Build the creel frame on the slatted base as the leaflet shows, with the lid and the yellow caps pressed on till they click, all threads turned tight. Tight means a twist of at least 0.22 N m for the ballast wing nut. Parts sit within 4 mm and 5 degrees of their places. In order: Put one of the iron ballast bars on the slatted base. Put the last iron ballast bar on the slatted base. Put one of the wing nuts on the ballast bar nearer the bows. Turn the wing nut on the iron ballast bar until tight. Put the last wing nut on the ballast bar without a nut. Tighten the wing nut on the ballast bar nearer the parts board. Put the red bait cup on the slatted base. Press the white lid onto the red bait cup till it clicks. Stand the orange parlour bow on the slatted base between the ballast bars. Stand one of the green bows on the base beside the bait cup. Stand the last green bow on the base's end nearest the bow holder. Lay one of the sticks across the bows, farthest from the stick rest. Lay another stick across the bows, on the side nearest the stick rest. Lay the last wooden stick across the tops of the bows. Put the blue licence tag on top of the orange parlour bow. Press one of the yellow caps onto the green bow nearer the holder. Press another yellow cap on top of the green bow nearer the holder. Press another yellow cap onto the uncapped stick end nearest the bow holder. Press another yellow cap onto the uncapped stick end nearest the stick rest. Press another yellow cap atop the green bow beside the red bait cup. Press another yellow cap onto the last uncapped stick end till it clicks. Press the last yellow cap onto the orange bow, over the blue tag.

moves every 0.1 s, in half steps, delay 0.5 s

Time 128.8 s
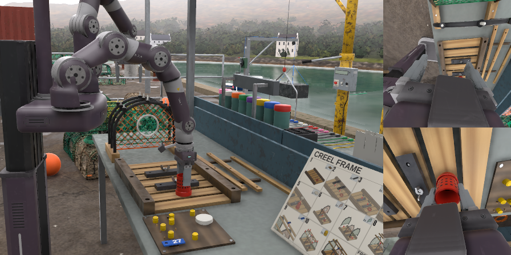C512 R498632609500600500537500407053e470512594 L429545710500600500600500510094e401446662

hold
R499484498
R499468498
R499456496
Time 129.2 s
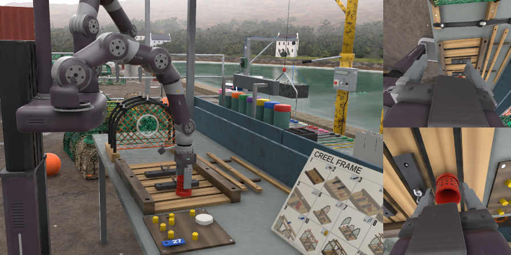C512 R498633609500600500537500407072e471513594 L429545710500600500600500510094e401446662

R499450492500500500504
R506454468
R518464441
R529488412
R534508391501500502500
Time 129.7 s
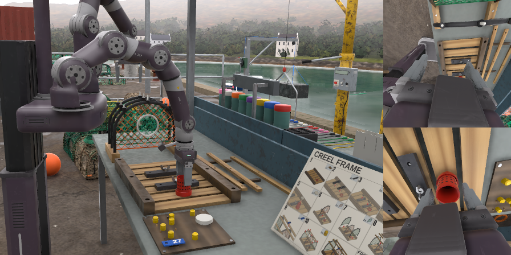C512 R498629609500600500537500407072e470511594 L429545710500600500600500510094e401446662

R535520380
R535520380
R535520382
R534520384
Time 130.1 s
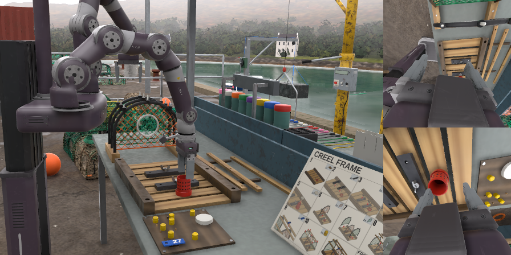C512 R500620601501600500537500407076e470502588 L429545710500600500600500510094e401446662

R531518394
R528514410
R521510431
R513508453
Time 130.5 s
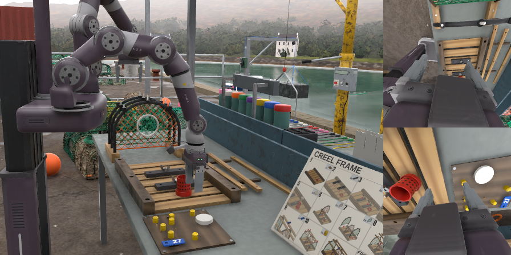C512 R508624576499600501537501407076e477504572 L429545710500600500600500510094e401446662

R507504477
R502500493
hold
hold
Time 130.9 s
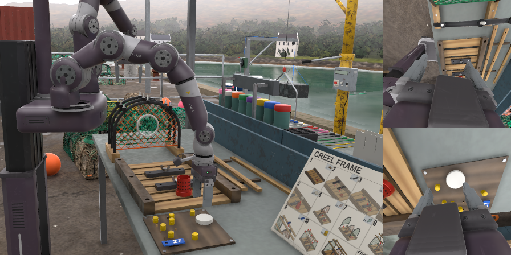C512 R515628555499600501537501407076e480510557 L429545710500600500600500510094e401446662

hold
R500518500
R500538500
R498550501
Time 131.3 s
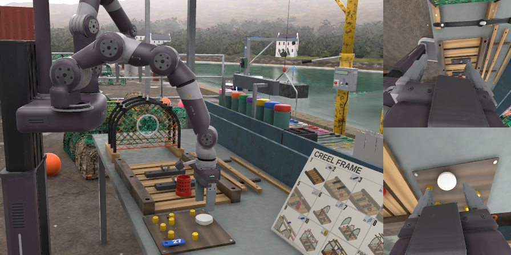C512 R516629551500600500537500407076e481512553 L429545710500600500600500510094e401446662

R498550501
R497540499
R497524499501500497500
R497510499
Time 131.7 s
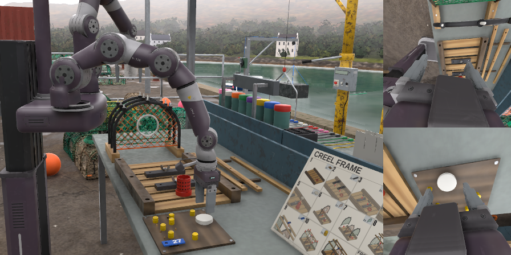C512 R516632551500600500537500407076e481513553 L429545710500600500600500510094e401446662

R500502500499500498460
R500500500500500500460
R500498500500500500460
R497498499500500500490
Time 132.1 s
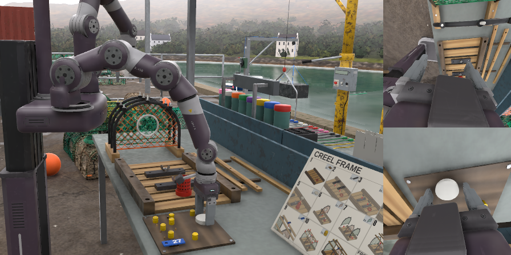C512 R516641551500600500537500407076e482523553 L429545710500600500600500510094e401446662

R497500499500500500490
R497498499500500500490
hold
hold
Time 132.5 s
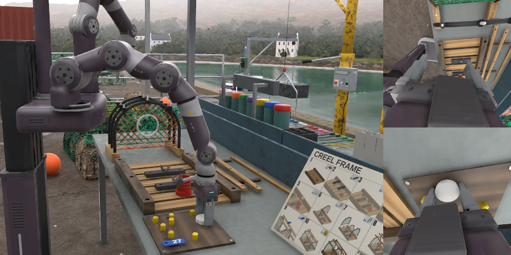C512 R516642551500600500537500407056e482524553 L429545710500600500600500510094e401446662

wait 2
R500484500
R498466505
R490448527
R482440553
R471446582
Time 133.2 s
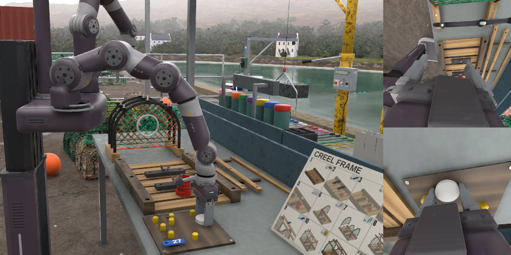C512 R516642551500600500537500407056e482524553 L429545710500600500600500510094e401446662

R464458604
R463464614
R462466617
R462464615
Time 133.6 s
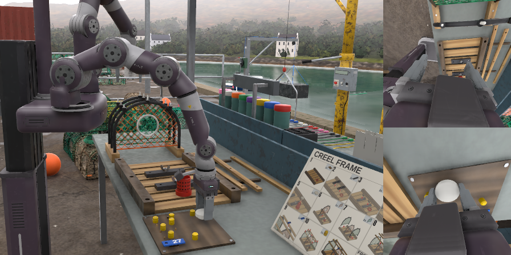C512 R516636553501600500537500407056e482518554 L429545710500600500600500510094e401446662

R462464615
R463466608
R466472598
R475492574
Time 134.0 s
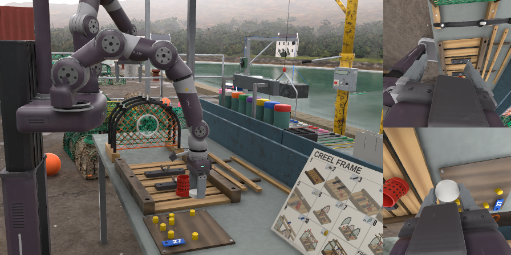C512 R509627573501600500537499407056e478507569 L429545710500600500600500510094e401446662

R484512546
R492516520
R498510505
hold
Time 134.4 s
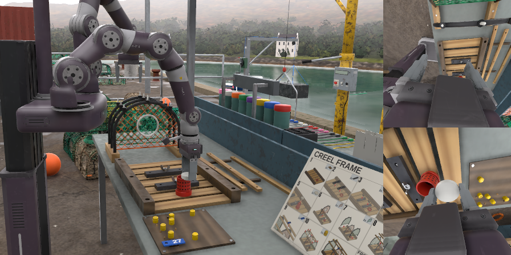C512 R502619598501600500537499407056e471500585 L429545710500600500600500510094e401446662

R497502499
R497500499
hold
hold
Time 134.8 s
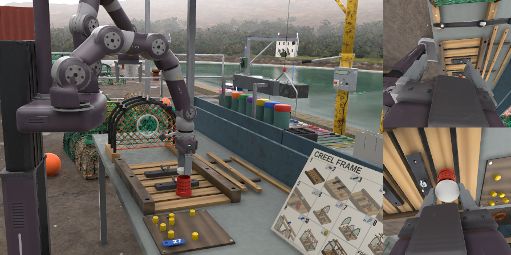C512 R498620609500600500537500407056e469502592 L429545710500600500600500510094e401446662

R497502497500502500500
R497508497
R497510497
R497510499
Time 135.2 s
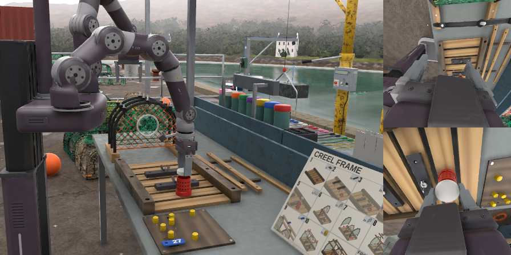C512 R498621609500600500537500407056e469503592 L429545710500600500600500510094e401446662

R497508499
R499506498
hold
hold
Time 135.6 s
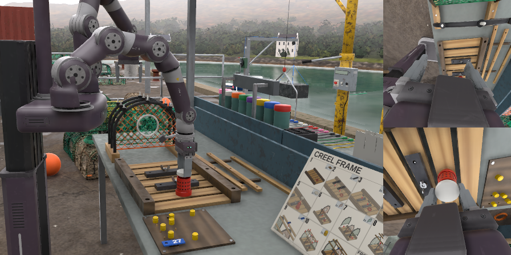C512 R498622609500600500536500407056e469503592 L429545710500600500600500510094e401446662

hold
R497506497
R495514498500498500500
R497516499
